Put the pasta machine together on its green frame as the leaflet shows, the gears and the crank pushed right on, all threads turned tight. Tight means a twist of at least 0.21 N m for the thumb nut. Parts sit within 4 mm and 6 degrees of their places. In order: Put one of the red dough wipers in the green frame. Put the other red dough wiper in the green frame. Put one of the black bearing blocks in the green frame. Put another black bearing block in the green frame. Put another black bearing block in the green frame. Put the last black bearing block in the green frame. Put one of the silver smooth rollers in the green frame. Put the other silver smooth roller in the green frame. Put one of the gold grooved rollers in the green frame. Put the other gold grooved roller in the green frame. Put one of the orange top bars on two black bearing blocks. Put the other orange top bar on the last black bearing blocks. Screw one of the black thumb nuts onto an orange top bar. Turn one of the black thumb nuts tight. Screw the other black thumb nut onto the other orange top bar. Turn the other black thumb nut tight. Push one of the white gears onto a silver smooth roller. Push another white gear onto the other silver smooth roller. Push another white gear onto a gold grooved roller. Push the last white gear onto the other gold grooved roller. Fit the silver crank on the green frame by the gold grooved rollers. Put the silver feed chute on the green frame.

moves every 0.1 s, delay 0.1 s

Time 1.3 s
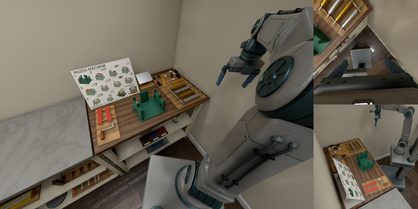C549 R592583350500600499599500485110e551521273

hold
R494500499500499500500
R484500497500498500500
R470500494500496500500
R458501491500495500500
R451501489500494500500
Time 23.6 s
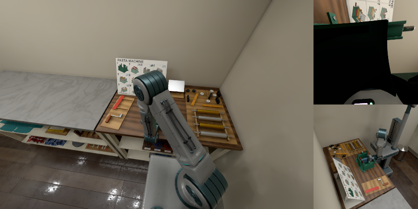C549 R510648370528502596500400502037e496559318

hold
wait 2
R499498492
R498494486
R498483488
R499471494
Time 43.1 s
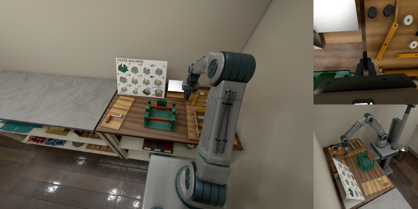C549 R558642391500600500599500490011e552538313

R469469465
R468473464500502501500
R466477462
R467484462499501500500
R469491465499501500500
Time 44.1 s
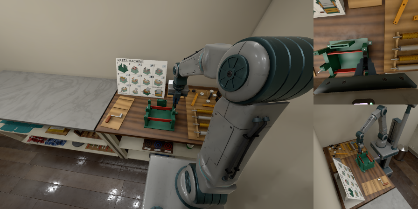C549 R531627362500600500599500486011e542524286

hold
R500500500
hold
hold
R500502500505500499500
R499505499510500498500
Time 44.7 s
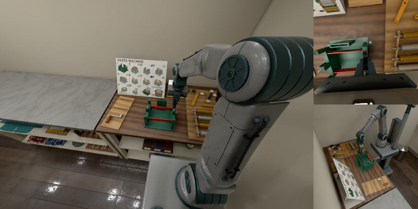C549 R531628361500600502599500486011e542524285

R499505498508500499500
R500505499
R501507500499501500500
R500508500498501500500
R500505499498500500500
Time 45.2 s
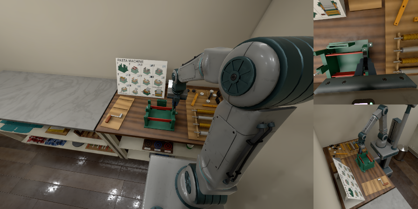C549 R531631361502600508599500486011e542523283

hold
hold
R500506499496500501500
R500512500493500501500
R500516500493500501500
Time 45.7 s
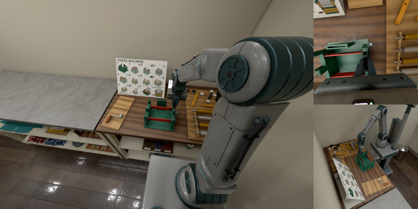C549 R531634361501600504599500486011e542524286

R500514500496500500500
R500509500498500500500
R500506500
hold
hold
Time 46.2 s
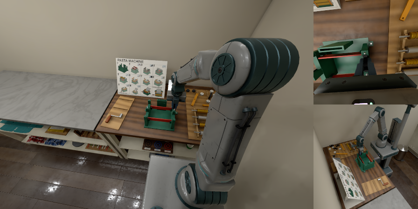C549 R531639361500600499599500486011e542527293

hold
R500500500500500500513
hold
hold
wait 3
R501490500
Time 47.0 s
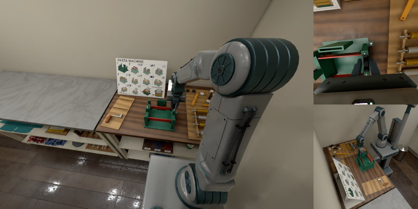C549 R531639361500600499599500486024e542527293

R504480502500501500500
R513473508500502500500
R525473515500504500504
R536477520500506500500
R543483523500507500500
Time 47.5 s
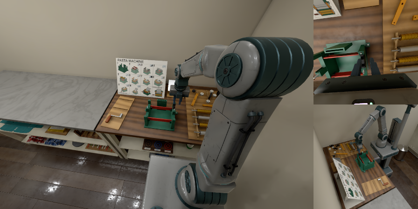C549 R536629365500600499599500483028e544525290

R546492526500507500500
R547499527500506500500
R547504526500506500500
R547507526501507500500
R547509526501507500500
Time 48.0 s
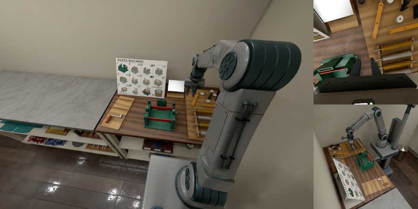C549 R560625378500600498596500471028e551530299

R547511526500506499500
R546514526500506499500
R545516525501506500500
R544518525501506500500
R544520524501507500500
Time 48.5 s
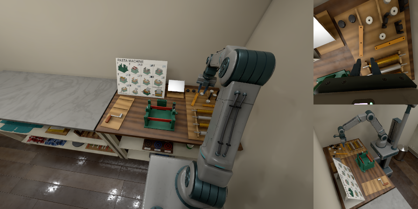C549 R585632391500600499592500460028e561540314

R543522524500507500500
R542523524500506500500
R539522522501505499500
R534519519501505499500
R526514514501504500500
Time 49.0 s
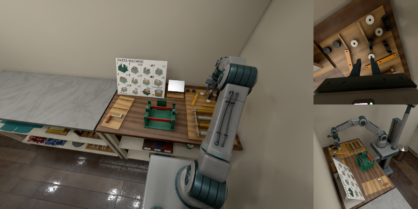C549 R608643404499600499586500450028e573558328

R518510510500503500500
R510505506
R504502503
hold
hold
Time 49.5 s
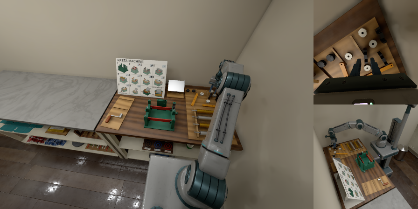C549 R616648409499600499584500446028e578569333

hold
hold
hold
R500508500
R500515500501500500500
R500518500
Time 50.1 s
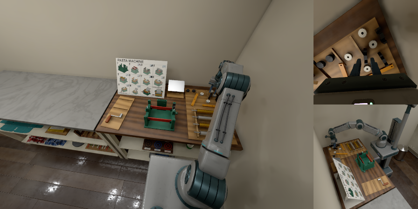C549 R616650409500600499584500446028e578569333

R500516500
R499514500
R500512501
R500508500
R500505500
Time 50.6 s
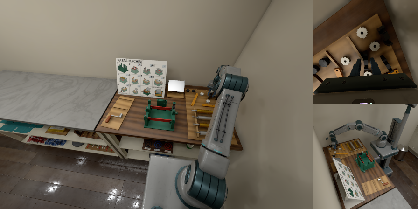C549 R616658409499600500584500446028e579571334

hold
hold
R500499500500501499472
hold
R500500500500500500500
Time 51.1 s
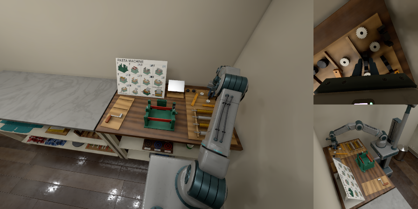C549 R616659409500600500584500445011e579572334

hold
hold
hold
R498492498
R494483495500499500500
R484476488500498500500
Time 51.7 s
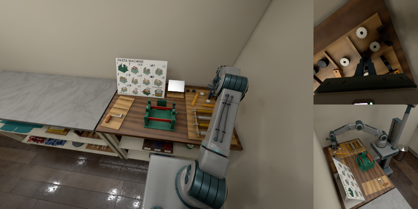C549 R616658409500600500584500445011e578571334

R474473482500497500500
R468471476500496500500
R465470474500495500500
R464470473499495500500
R465470473499495501500
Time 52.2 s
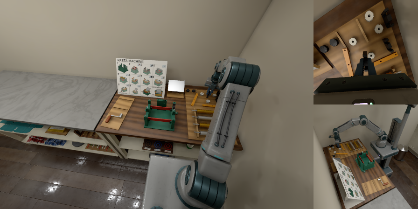C549 R603644399500600501587500451011e570552324

R465470473499495501500
R464471472499495500500
R462473472499495500500
R462476472499495500500
R462478471500495501500
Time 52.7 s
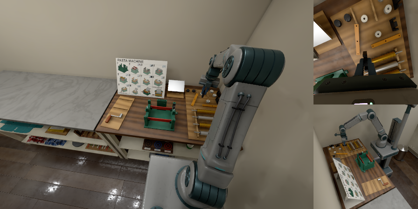C549 R583628384500600500591500459011e559535307

R461481470500495501500
R459483469499494500500
R459486469499494500500
R459488469500494500500
R458490469500494500500
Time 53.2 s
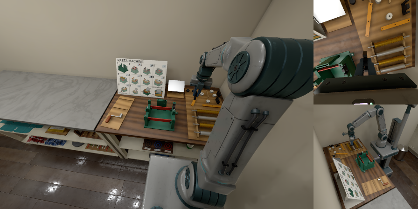C549 R562619368500600500595500468011e549525288

R458491469499495500500
R458492469499494501500
R459497468500494501500
R460504469500494500500
R467517475499495500500
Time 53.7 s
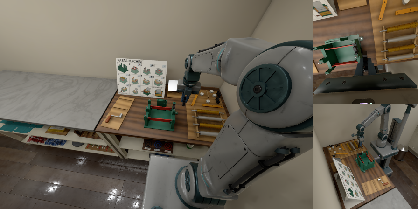C549 R540614352500600500598500479011e543521271

R476528482499496501500
R487529491500497501500
R495523497
R498514499500499500500
R500507500
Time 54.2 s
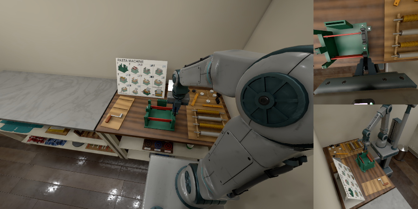C549 R529626344500600500599500485011e541521270

R500502500
hold
R500500500
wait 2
R500502499506500499500
R500504498510500499500
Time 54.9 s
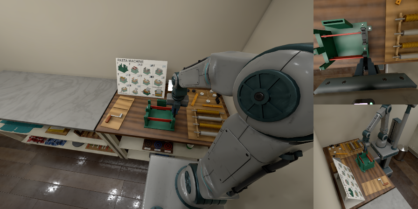C549 R528628343500600500599500486011e541521271

R500504498508500499500
R500505500
R500507501499500500500
R500508498497500500500
R500506498
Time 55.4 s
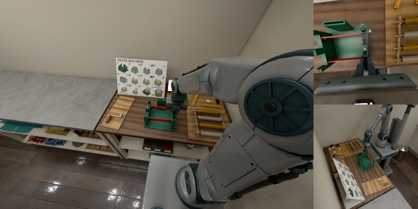C549 R528631343501600509599500486011e541520268

hold
hold
hold
R500506499496500501500
R500511500493500502500
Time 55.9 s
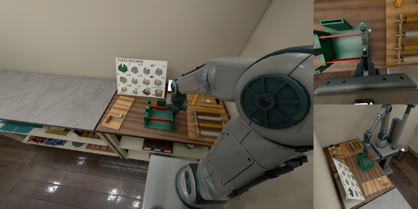C549 R528632343501600508599500486011e541521269

R500515500493500501500
R500514500496500500500
R500510500
R500506500
hold
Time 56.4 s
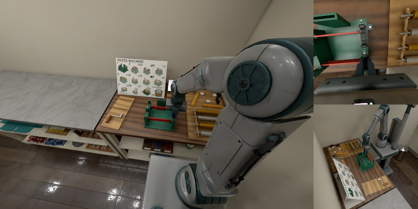C549 R528639343500600500599500486011e541522278

hold
hold
R500500499500500500513
hold
R500500500
hold
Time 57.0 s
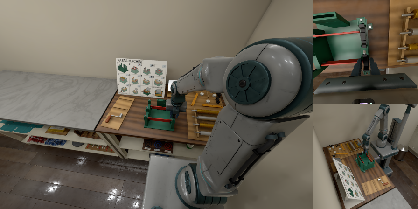C549 R528639343500600500599500486024e541522278

hold
hold
R500490500
R500480500
R503470501
R508466504500499500504
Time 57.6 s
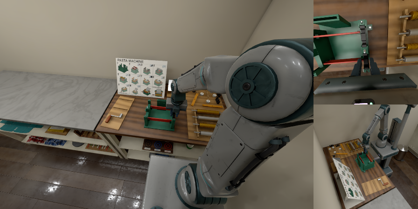C549 R528635343500600500599500486024e541522275

R522473512
R537486520
R546497525499499500500
R548502526
R547504525500499500500
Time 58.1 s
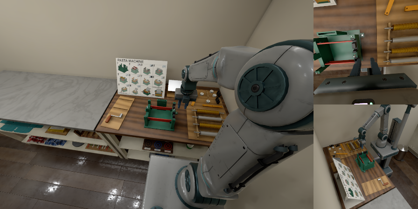C549 R542624351500600500599500487028e544521275

R547505525
R547505525501499499500
R547505525
R546506525500499500500
R546508525500499500500
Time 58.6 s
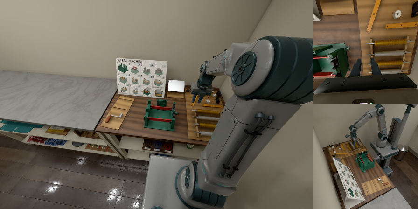C549 R570627365500600500599500489028e553527292

R546510525e524515527
R546511524501499500500e525517526
R546513524e524520527
R544515524500499499500e524522527
R543517524500499499500e525525527
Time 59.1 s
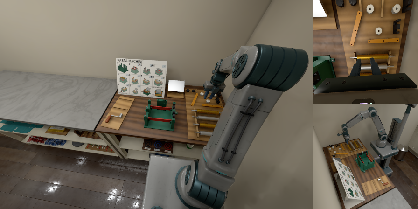C549 R592632377499600500600501491028e563534304

R544518523
R544520523500499500500
R542520523
R538519521
R534516518501499500500
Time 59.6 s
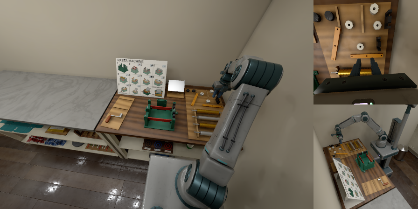C549 R615642389499600499600501493028e577550318

R525512513
R517508509
R509504505
R504502503
hold
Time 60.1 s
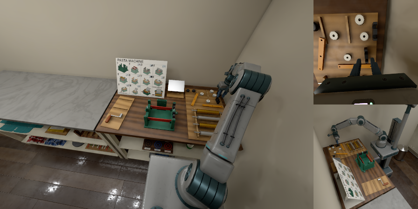C549 R627648396499600500600501494028e585562324

hold
hold
hold
hold
R500507500
R500514500
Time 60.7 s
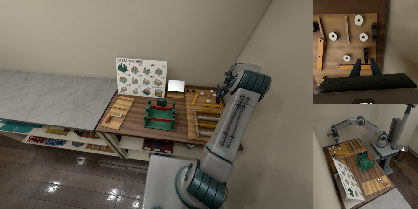C549 R627648396499600500600501493028e585562325

R500518500499500500500
R500517500
R500515501
R500512501
R500508500
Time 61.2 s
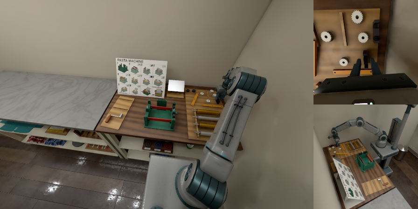C549 R628657396499600499600501493028e586565327

R500504499
hold
R500501500
R500500500500500500472
hold
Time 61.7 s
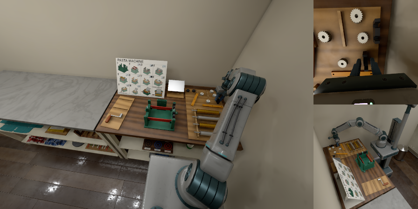C549 R628659396499600499600501493028e586566327

hold
hold
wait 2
R496491499
R491482498
R477476495
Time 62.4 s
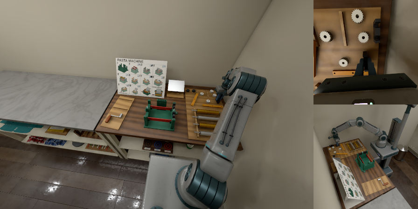C549 R626656396499600499600501493011e586565326

R465475492500501500500
R456473490
R453472490
R452472490
R452473490500501500500
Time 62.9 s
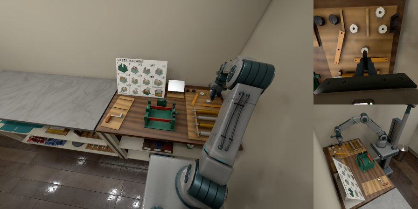C549 R606642392500600499600500493011e574550320

R451476489
R449479489
R448482489499501501500
R447484489
R447488489500501500500
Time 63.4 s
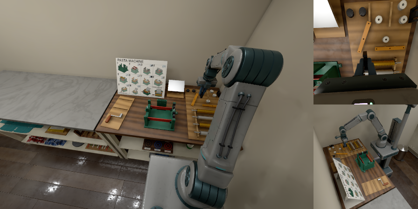C549 R579631386500600499600500491011e560537310

R446491489
R445493488
R446494488
R446494488500501500500
R445495489
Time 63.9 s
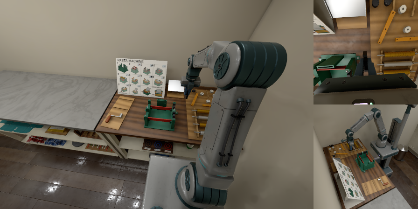C549 R550626380500600500599500490011e548531301

R445494489500501501500
R446495488499501501500
R446495488
R445496489500501500500
R446498489
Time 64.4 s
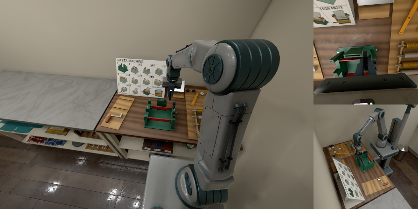C549 R521624374500600499599500488011e540528297

R446500488500501500500
R448504489
R451507490
R461509492
R472509494500501501500
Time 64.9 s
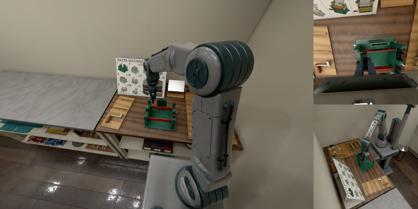C549 R492626368501600499599499487011e530530298

R484506497
R492503498
hold
hold
hold
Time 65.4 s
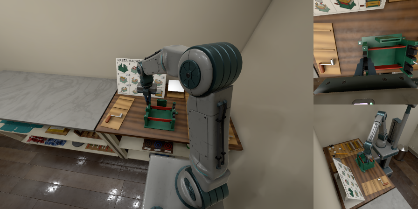C549 R488628367500600499599500486011e528531299

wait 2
R500502500506500499500
R500505500510500498500
R500505498508500499500
R500505500
R500507500499500500500
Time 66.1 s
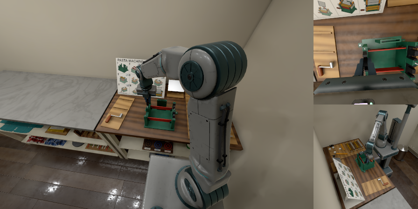C549 R488630367501600509599500486011e527529296

R500508499497500500500
R500506499
hold
hold
hold
